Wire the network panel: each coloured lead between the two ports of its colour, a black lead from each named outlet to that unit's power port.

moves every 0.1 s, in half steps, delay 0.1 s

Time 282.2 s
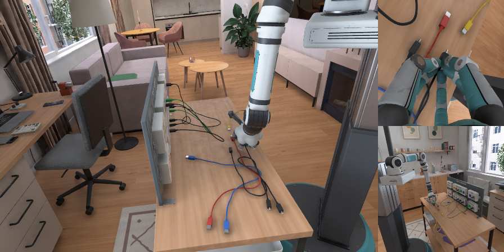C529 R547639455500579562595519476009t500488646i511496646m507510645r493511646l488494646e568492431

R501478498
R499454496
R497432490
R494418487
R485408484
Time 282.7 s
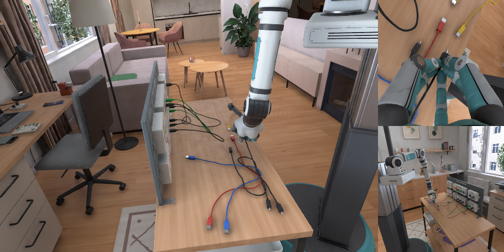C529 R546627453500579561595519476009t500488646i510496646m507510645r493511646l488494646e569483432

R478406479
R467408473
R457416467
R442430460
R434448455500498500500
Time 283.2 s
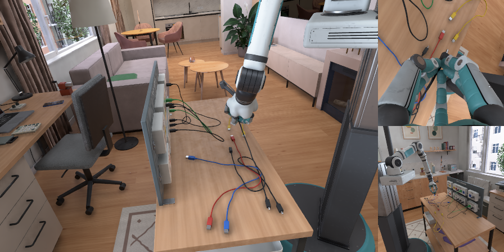C529 R537603446500579561595519476009t500488646i510496646m507510645r493511646l488494646e575464435

R439472457502486501500
R454492464503472503500
R463502467504466506500
R468508471504464506500
R471514475502464505500
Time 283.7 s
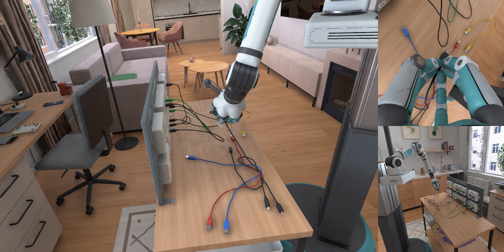C529 R522598435486577562598521496009t500488646i510496646m507510645r493511646l488494646e576465432

R473518475502464505500
R475520476502462505500
R476522478503462503500
R478524479503464503500
R480526480502464505500
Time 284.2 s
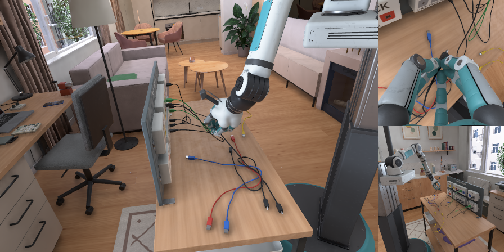C529 R514603428463575555592523530009t500488646i510496646m507510645r493511646l488494646e577469428

R482526481502464505500
R483528483502464505500
R483528483502464505500
R485530484502464505500
R485530484502462505500
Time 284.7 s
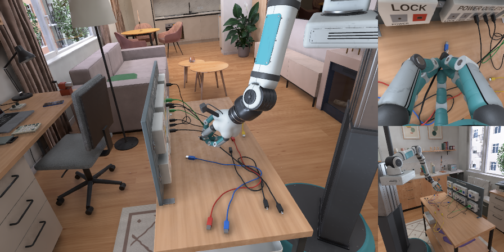C529 R507610422443571541576526560009t500488646i510496646m507510645r493511646l488494646e577474426

R484530486503462503500
R483530488503464503500
R483530488502464505500
R483530488502464505500
R481528489502464505500
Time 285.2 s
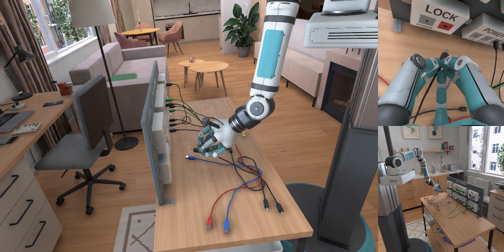C529 R502618417430568521550525583009t500488646i510496646m507510645r493511646l488494646e574480427

R479528488503462503500
R474526489503462503500
R467526490502464505500
R462524493501468504500
R460518494501480503500
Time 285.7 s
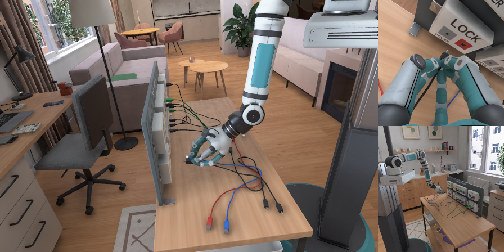C529 R494625413424565498518524595009t500488646i510496646m507510645r493511646l488494646e568488432

R462508495
R478502496
hold
hold
hold
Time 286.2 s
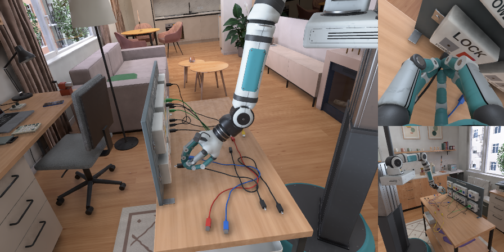C529 R487627412424565494513523596009t500488646i510496646m507510645r493511646l488494646e565492435

hold
hold
hold
hold
hold
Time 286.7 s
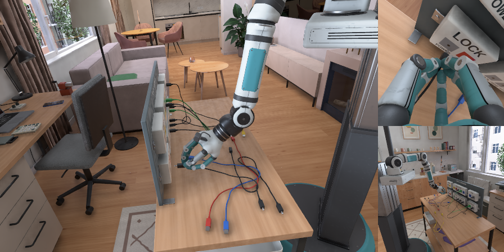C529 R487627412424565494513524596009t500488646i510496646m507510645r493511646l488494646e565492435

hold
hold
hold
hold
hold
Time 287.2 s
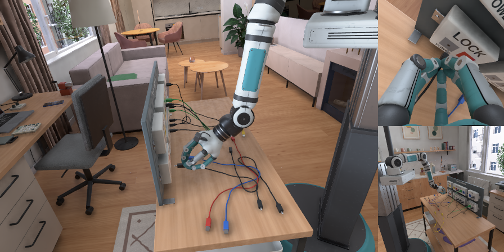C529 R487627412424565494513524596009t500488646i510496646m507510645r493511646l488494646e565492435

hold
hold
hold
hold
R495500502499498496500
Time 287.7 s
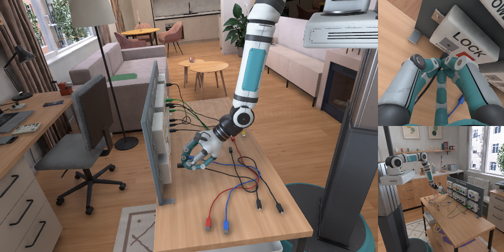C529 R487627412424565494513524596009t500488646i510496646m507510645r493511646l488494646e565492435

R489500502502498490500
R485500501502500488500
R487500502500500489500
R489502500
R494504500
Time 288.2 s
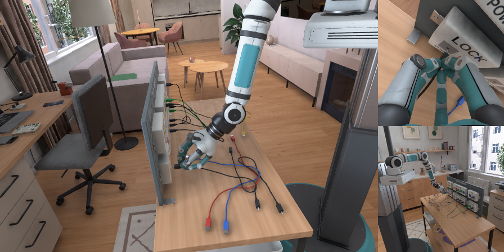C529 R484627412430571494514522597009t500488646i510496646m507510645r493511646l488494646e564491437

R496506499
R496506501
R493504502
R491502501
hold
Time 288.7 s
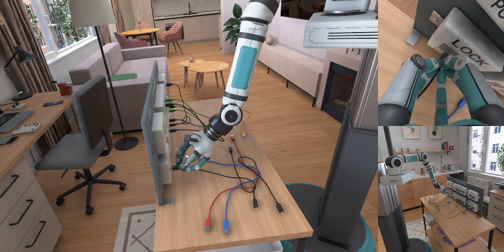C529 R482629412430571494514522597009t500488646i510496646m507510645r493511646l488494646e564493438

hold
R496498501
hold
hold
hold
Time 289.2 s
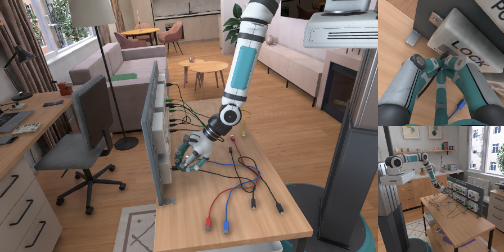C529 R482629412430571494514522597009t500488646i510496646m507510645r493511646l487494646e564493438

hold
hold
hold
hold
hold
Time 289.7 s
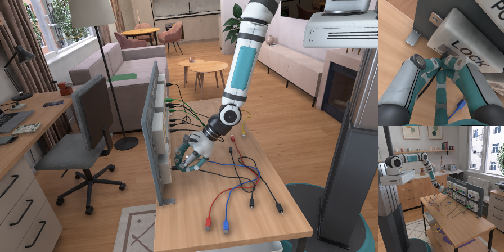C529 R482629412430571494514522597009t500488646i510496646m507510645r493511646l487494646e563493438

hold
hold
hold
hold
hold
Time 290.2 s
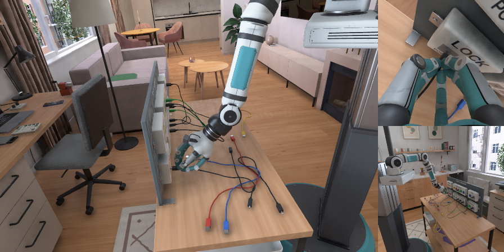C529 R482629412430571494514522597009t500488646i510496646m507510645r493511646l487494646e563493438

hold
hold
R497498501499500515500
R499496502498500529500
R502498501498502533500
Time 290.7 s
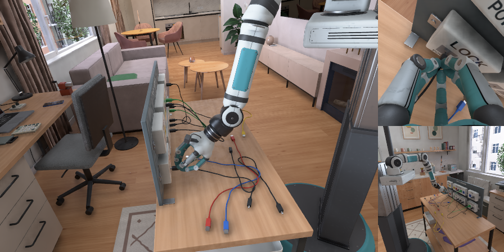C529 R481629412425566494513523596009t500488646i510496646m507510645r493511646l487494646e564494438

R503498499497502533500
R502498501497502533500
R499498502497500533500
R497498501498500523500
R494500500
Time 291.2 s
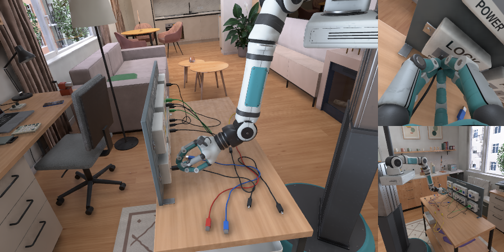C529 R482628412410543493506528596009t500488646i510496646m507510645r493511646l487494646e565504434

R492498499
R489498500l504503498
R485498501
R483498500
R483498500
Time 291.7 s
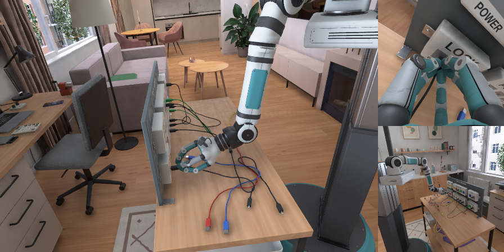C529 R481627412409541493506528596009t500488646i510496646m507510645r493511646l487494646e566506434

R483498500
R480496501
R477494500
hold
hold
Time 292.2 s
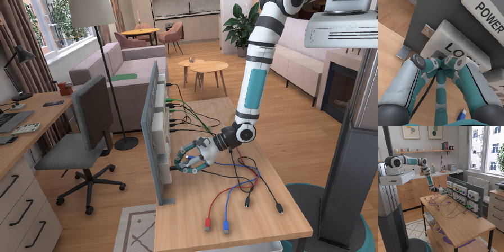C529 R480628412410542493506528596009t500488646i510496646m507510645r493511646l487495646e565506435

Rr503495498
hold
hold
hold
R481496499
R487496500
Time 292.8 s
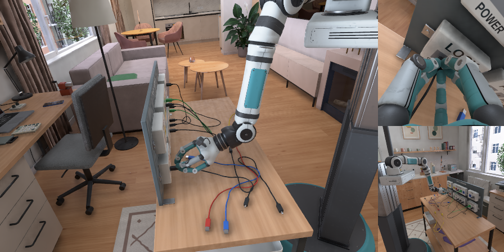C529 R480628412410543493506528596009t500488646i510497646m507510645r492511646l487495646e565506435

R491496501
R496498501
R499498502
R503498503
R506496502t500499500i501500499m500500499r501498498l502502498
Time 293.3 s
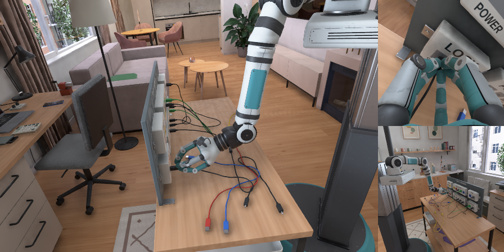C529 R481627412409541494506528596009t500488646i510497646m507510645r493511646l487495647e566506434

R506494502t500495501i505498501m503504501r497503500l497500500
R508494503t500492501i508497501m505507501r495507501l493498500
R508492503t500493501i508498501l493498501
R510486502
R516480502
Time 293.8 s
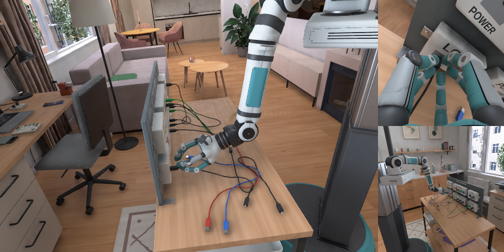C529 R482625412409541493506528596022t500480647i518494646m511515646r489515646l482494646e566504434

R529474502
R541470504
R552472504
R558476504
R554482505
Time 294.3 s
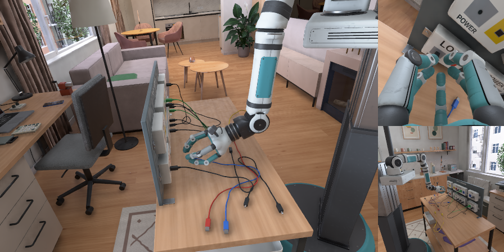C529 R492618413409541493506528596024t500480647i520494646m512517646r488516647l481494647e568495431

R544488503
R525494503
R509498503
hold
hold
R518486504499506497500
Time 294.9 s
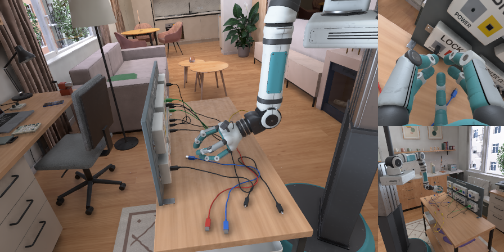C529 R499616414409541494506528596024t500480647i520494646m512517646r488516647l481494647e570491428

R535472509497516497500
R544472514494530494500
R546482521491542490500
R544492526488550487500
R542500530488552487500
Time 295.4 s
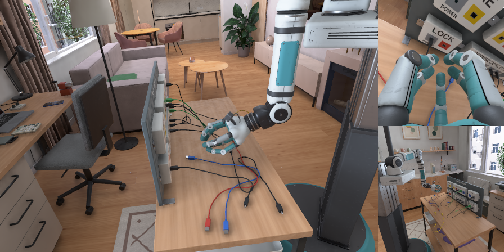C529 R508610417411545510526532591025t500480647i520494646m512517646r488516647l481494647e576483423

R540506531488552487500
R537512533490552488500
R535518534490552486500
R535522534488550485500
R533524533488550487500
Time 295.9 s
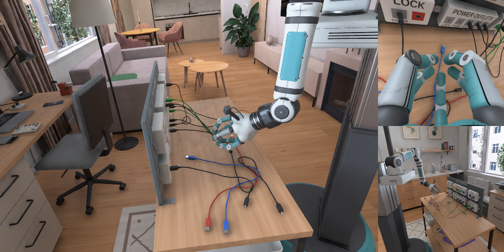C529 R519612426431558543569535564025t500480647i520494646m512517646r488516647l481494647e581479420

R530528534488550487500
R530532534488550487500
R528536534488550487500
R526540533490550486500
R524544532490550486500
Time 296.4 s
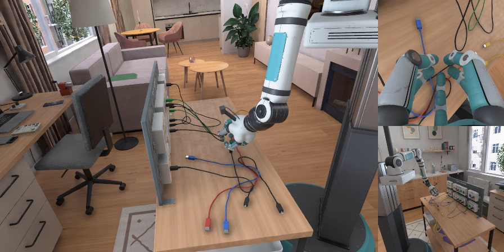C529 R528621435463571560593530521025t500480647i520494646m512517646r488516647l481494647e577482423

R521552529488550487500
R517558523489546490500
R511556517492530493500
R507548509495514496500
R505528504
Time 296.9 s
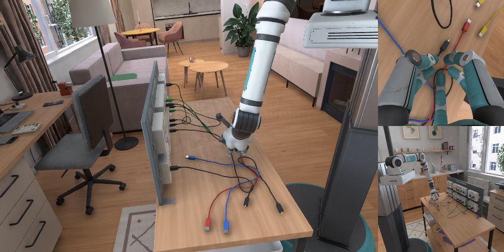C529 R533635442497579562596520479025t500480647i520494646m512517646r488516647l481494647e569494429

R504510501
R502502501500500500500
hold
hold
R507484486500492500500
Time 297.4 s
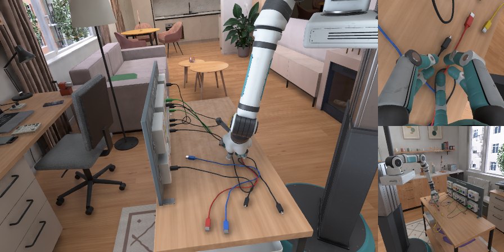C529 R534638443499579561596519477025t500480647i520494646m512517646r488516647l481494647e569497430

R516470468500482500500
R524470445500472500500
R530478430500468500500
R532484418500466500500
R537488411500464500500
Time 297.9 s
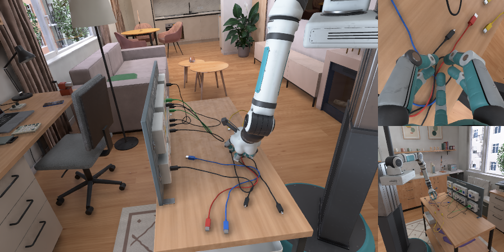C529 R537633434490579560598518492025t500480647i520494646m512517646r488516647l481494647e576491422

R537492409500464500500
R537496409499464502500
R535500410499464502500
R534502412500464500500
R532506418500466500500
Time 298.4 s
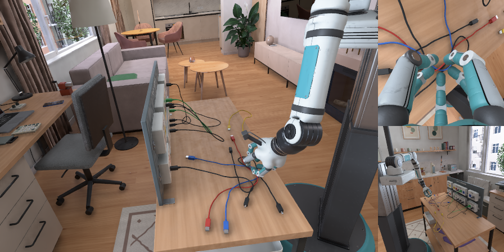C529 R546630406468579553594519529025t500480647i520494646m512517646r488516647l481494647e591490409

R531510426498468499500
R523516442498472499500
R516518461500476500500
R509514482500486500500
R502506494
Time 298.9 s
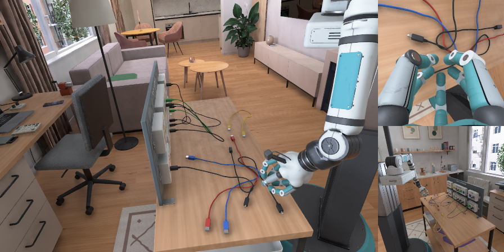C529 R553633387454578542582519554025t500480647i520494646m512517646r488516647l481494647e602494402

hold
hold
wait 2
R499500504
hold
hold
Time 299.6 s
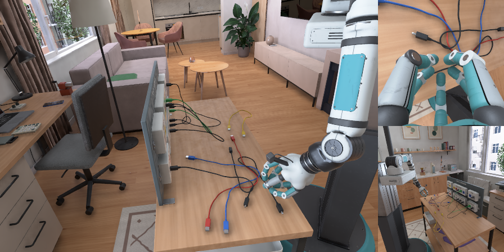C529 R553634387454579541581519556025t500480647i520494646m512517646r488516647l481494647e602494402

hold
R504492508500482500500
R506486513500462500500
R503486516500450500500
R496492518500446500500
R491496520500446500500
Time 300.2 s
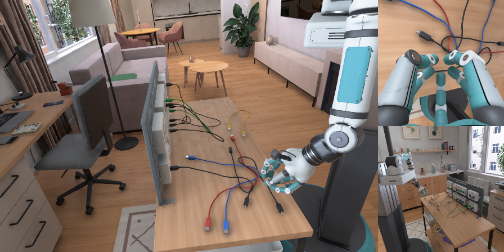C529 R553632388447579531569519570025t500480647i520494646m512517646r488516647l481494647e603487403

R489500519500446500500
R487502519498448499500
R486504521498448499500
R484504520500448500500
R484504520500448500500
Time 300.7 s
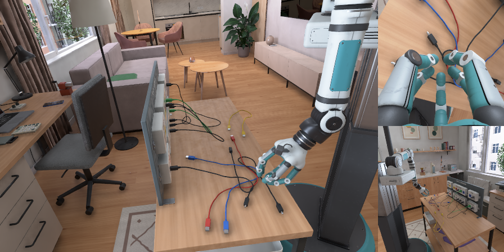C529 R550631392439579499522519596025t500480647i520494646m512517646r488516647l481494647e597482407

R482504519500446500500
R482506519500444500500
R482508519498442499500
R482512519498442499500
R482514519498442499500
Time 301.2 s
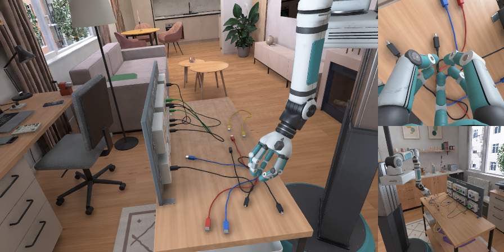C529 R546632396447579469473518594025t500480647i520494646m512517646r488516647l481494647e581482419

R483514517500442500500
R486518516500446500500
R487524512500452500500
R491524507500464500500
hold
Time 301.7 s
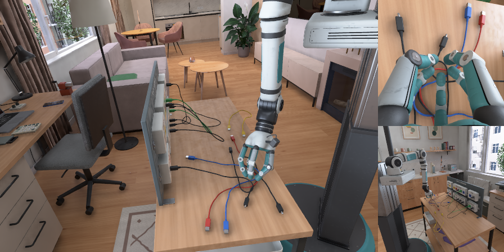C529 R542637400469579448430518569025t500480647i520494646m512517646r488516647l481494647e566486436

R502504501498496499500
hold
hold
R497514490
R491526478
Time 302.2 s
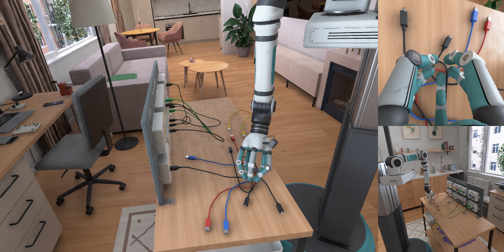C529 R541638400473579445425519564025t500480647i520494646m512517646r488516647l481494647e564488438

R485526465
R482520457
R483520460
R487520465499500502500
R492520480
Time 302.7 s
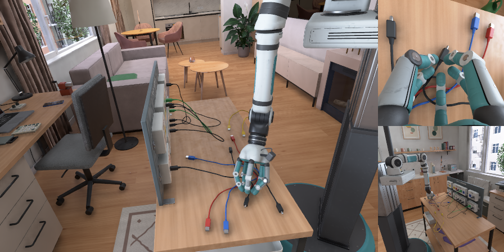C529 R537644391473579445425519564025t500480647i520494646m512517646r488516647l481494647e566495434

R496518488
hold
hold
R500504500t500502500i499500500m499499500r500499501l500501501
Rt500505500i496501500m497496500r501497501l503502501
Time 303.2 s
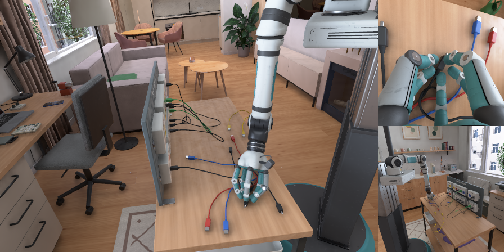C529 R536648388473579445425519564024t500480647i520494646m512517646r490515646l483494646e567499432

Rt500505500r502497501
Rt500504500i495501500m497496500r499499500
Rt500502499i498500499m499498499r500498499l502501499
Rt500504498i495501497m497496497r502495497l505503497
Rt500502500i499501500m499499500r499499500l500501500
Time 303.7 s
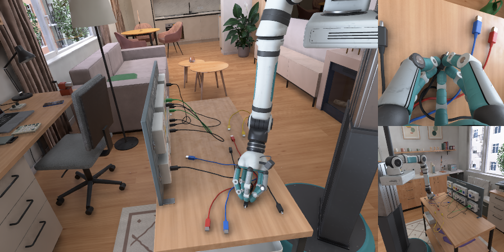C529 R535648388473579445425519564015t500485647i516495647m509513647r492513647l486494647e567499432

R502500501t500499500i501500500r499499500l500501500
R502498501t500501499i498501499m498498499r501496498l504502498
R502494501t500502499m498497498r502495498l505503498
R502492501i497501499
R502490501
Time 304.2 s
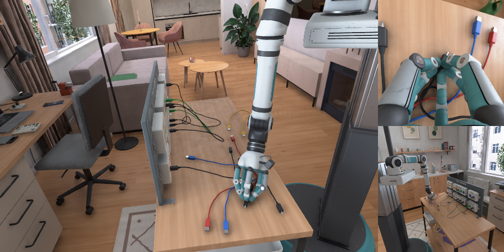C529 R535647388473579445425519564011t500487645i513496645m508510645r493513646l487494646e567499432

R501488503
R501484503t500502499
R502484501
R502490501
R504498501
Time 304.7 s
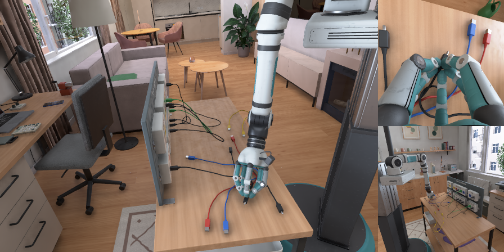C529 R535643388473579445425519564010t500487646i512496645m508510645r493513646l488494646e567495432

hold
R502500501
hold
hold
hold
R503500499
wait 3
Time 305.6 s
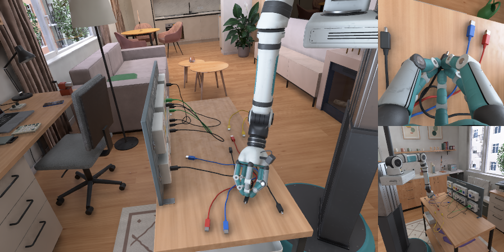C529 R535643387473579445425519564010t500487646i512496645m508510645r493513646l488494646e567494432

R486502503500510500500
R469502504500524500500
R464502506500532500500
R464500510500534500500
R465500513500536500500
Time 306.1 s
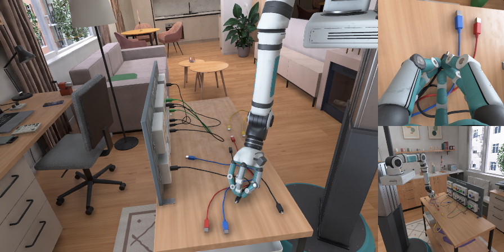C529 R530643388465579449436519574010t500487646i512496645m508510645r493513646l488494646e568495431

R469502514500536500500
R472502518502536501500
R474502518501536503500
R476502519499536502500
R477502522500536500500
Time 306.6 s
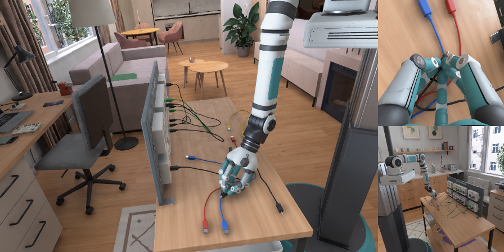C529 R520643393449579466467519592010t500487646i512496645m508510645r493513646l487494646e569495429

R479502522500536500500
R480502525502536501500
R482502525502536501500
R482502525500536500500
R485504531499536502500
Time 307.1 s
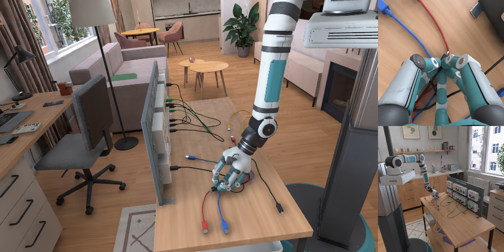C529 R514644400441579485500519598010t500487646i512496645m508510645r493513646l487494646e571497427

R486504533499534502500
R488508538502524501500
R487512542502514501500
R489516536500508500500
R495516526
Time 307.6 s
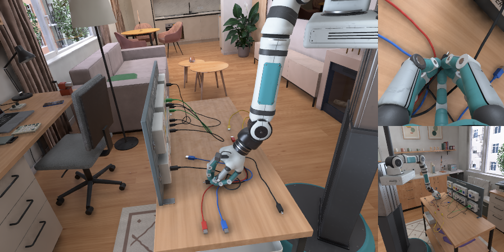C529 R509646410439579499522519596010t500487646i512496645m508510645r493512646l488494646e570499428

R500512513
hold
R504502501
hold
R503502503
R500500513500502500500
